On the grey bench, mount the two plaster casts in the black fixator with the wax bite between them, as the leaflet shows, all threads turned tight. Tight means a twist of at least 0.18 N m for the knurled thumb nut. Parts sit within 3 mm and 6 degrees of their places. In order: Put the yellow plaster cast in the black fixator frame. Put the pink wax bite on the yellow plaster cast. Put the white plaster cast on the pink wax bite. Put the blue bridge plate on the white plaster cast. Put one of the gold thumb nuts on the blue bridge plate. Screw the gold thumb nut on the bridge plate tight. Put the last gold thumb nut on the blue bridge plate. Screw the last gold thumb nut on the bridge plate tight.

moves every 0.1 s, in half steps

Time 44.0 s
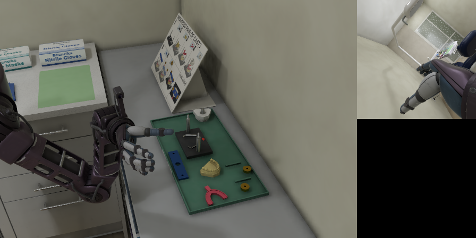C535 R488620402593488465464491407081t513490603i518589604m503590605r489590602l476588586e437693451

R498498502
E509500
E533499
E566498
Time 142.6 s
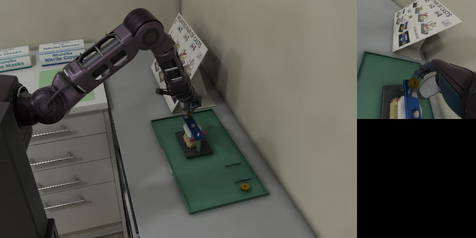C535 R503699545501600499537500593023t512523604i520558605m505557605r492534555l482533550e474598496

Rt502515495r500500497
R496498498500510500500i499490498l501500498
R496498498500542500500r500500498l501500498
R496498500500570500500t502514496m499493498r500500498
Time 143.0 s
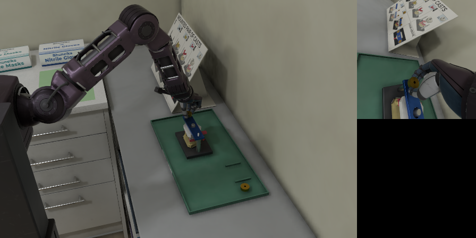C535 R503699544500600500552500585021t512524604i521558606m506557604r492534552l483533547e470597502

R496498500501594498500r500500498l500500498
R497498501501608498500t502511497i498491497m500494498r500500498l500500498
R500498500501616498500t503514496i498491497m500494498r500500498
R500498500500620500500i498490497r500500498l500501498
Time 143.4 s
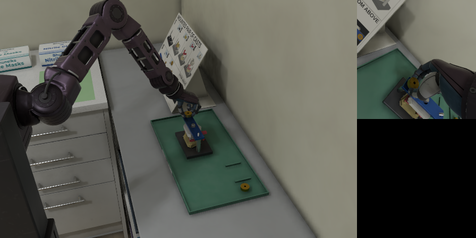C535 R503699545500600500592500538021t512523604i520557605m505555604r492533550l483533545e446599526

R501496498500622500500t503516496i499491498r500501498
R500498500501622498500t503516495i499492498m500496499
R499498502501622498500
R499498502501622498500
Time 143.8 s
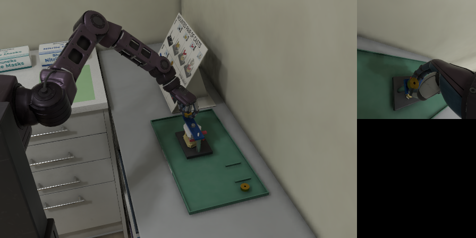C535 R503699545500600500586500449020t511522604i520556605m505555604r492534548l482534543e429614539

R500498500500622500500
R501498498500622500500r500501499l500501499
R501498498500596500500t503508498i499496499m500498499
R502498496500552500500t500499500i500499500m500499500r500499500l500500501
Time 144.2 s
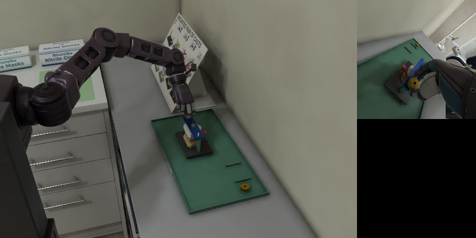C535 R503699545500600500532500405021t511522604i520556605m505556604r492535547l482535543e436628540

R502498496500492500500t500497500i500502500m500502500r500499501l500499501
R501498498500434500500t501496500i500504500m500504500
R498496499500396500500t502496500i500506500m500506500r500500501l500500501
R497494497498382499500t502496500m500505500r500500503l500500501e458424497
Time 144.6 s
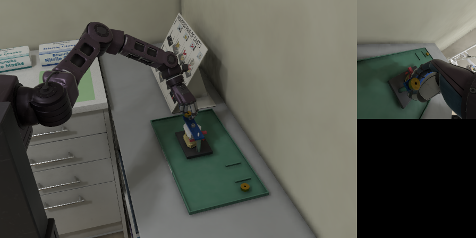C535 R503699545500600500570500429030t511518604i520561605m505560604r492534549l482534544e431624541

R498494495498380499500t501498500m500503501r500499503l500499504
R500496496498378499500r499501504
R502496496500380500500r500501503
R499496497500378500500r500501503
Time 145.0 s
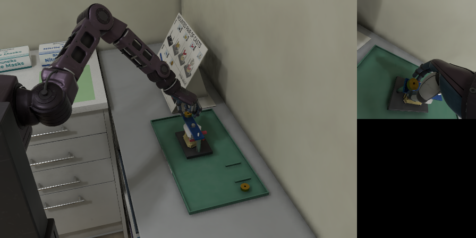C535 R504699545500600499600500502034t512516604i520562605m505562605r492534553l482533548e434607535

R496498498500378500500l501500501
R496500500500378500500l501500501
R496500500502386501500t501504500i500495500m500495500r500499501l501500502e632470379
R498498499501398503500l500500502
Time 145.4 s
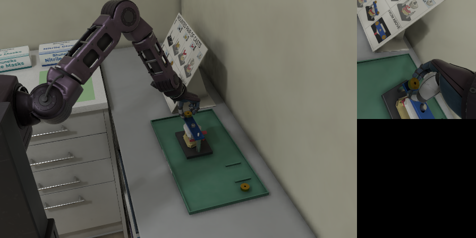C535 R503699545501600499568500573030t512518604i520560605m505560605r492534555l482533549e456597518

R499498497501412503500t500504500i499495500m500495500
R500500496500436500500t500503500i499495500m500495500
Rt500503501i500499500m500497500
R496500498500492500500t500503501m501500500
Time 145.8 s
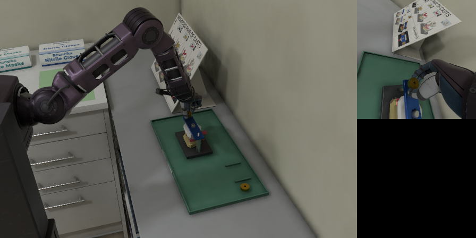C535 R503699545501600500537500593024t513521605i520558606m505557606r492533555l482533550e473598497

Rt500504500
Rt500501499i500498499m500498499
R499500497500508500500t501507498i499495499m500493498l500500499
R498498499500536500500t501513496i499492498m499490496r500500498l500500498
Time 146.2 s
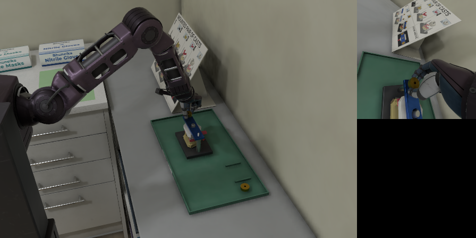C535 R503699545500600500541500591022t513523604i520558605m505557606r492533555l482533550e473598498

R498498499500566500500t501512497m500491497l501500498
R496498500500588500500t501513496i499492498m500491497r500500497l501500498e391502633
R498498499501602498500t501511498i498494499m500493498l501501498
R498498499499614497500t501513496i498493498m500492497r500500498
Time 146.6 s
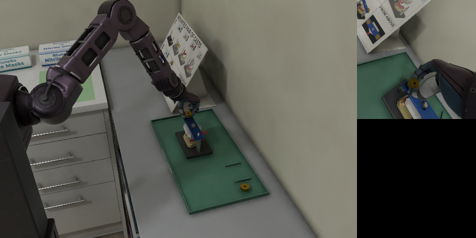C535 R503699545500600500586500551021t513522604i520557605m505555605r492533552l483533547e453597520

R499498497499620497500t501512497i498494499m500493498r500500498l500500498
R499498497501622498500t501514496r500500498l500500498
R501498498503620499500t501516495i499493498m499493497r500500498e418578562
R499498497502622501500t501518495m499492497r500500498l500500498
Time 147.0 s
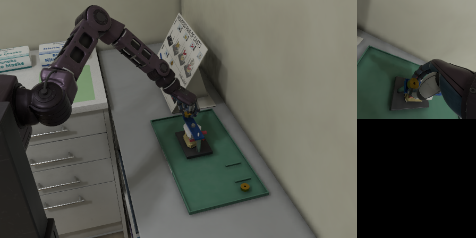C535 R503699545500600500596500471021t513522604i520556605m505554605r492533550l482533545e432609537

R498498499502620501500m499493497r500501498
R499498497500620500500t502518495m500493497l500501498
R499498497498620499500
R500498496498602499500t502510497i499496499m500495498
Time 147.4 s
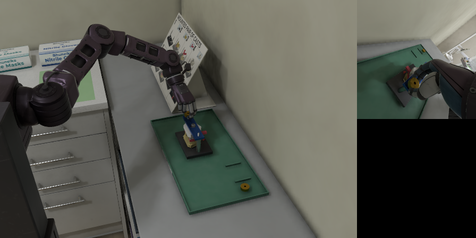C535 R503699545500600500545500411020t512523604i520556605m505555605r492534548l482534543e432625541

R500498496500562500500t500501500i500499500m500499500l500499501
R500498496500506500500t500498500i500501500m500501500r500499501l500499501
R500498496500444500500t500496500i500504500m500503500
R499498497500400500500t500495500i500506500m500507500r500500501l500500501
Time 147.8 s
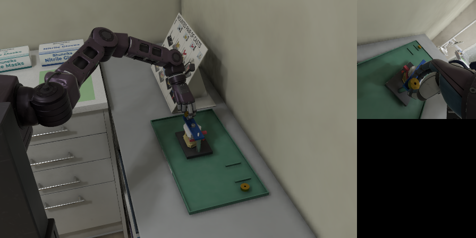C535 R503699545500600500551500414026t512519605i520559605m505558606r492533549l482533544e435628541

R499496497500380500500t500495500m500507500r500500503l500500502
R500496496498378499500t501497500m500504500l500500502
R502496495498378499500t501499500r500499503
R502496496498378499500l500500501
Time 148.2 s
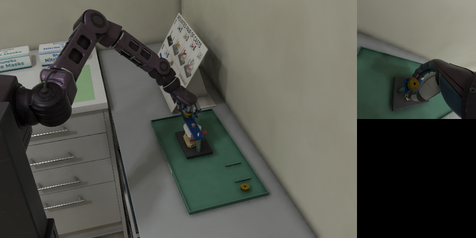C535 R503699545500600499598500478034t513516605i520563605m505563606r492533552l482533546e429613539

R499498497500378500500r500500502l500500501
R496498498500378500500r499501503l501500504
R496500500502378501500i499500500m501500500e625450400
R496500500502382501500t500505500i499495500m501494500
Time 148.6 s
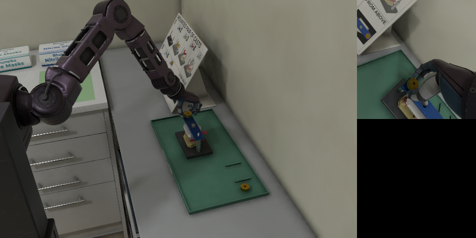C535 R503699545501600499583500556034t513516605i520563605m505563606r491534555l482533550e449598524

R495500498501396503500l500500501
R496498498501408503500t500505500i500495500m500494500
R496500498502430501500t500505500i500495500m500494500
R498500499502460501500t500504500i501500500m500499499
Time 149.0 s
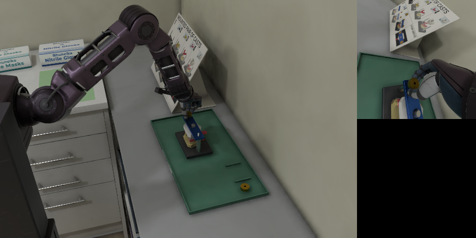C535 R503699545500600500540500592024t513521605i520558606m506557606r491534555l482533550e470597502

R496500498500486500500i500499500m500498499
Rt500508498i499495499m499495498r500500498l500500499
Rt501510497i499493498m499493498l500500498
R496500498500504500500t501512496i499492498m500492497r500500497l501500498
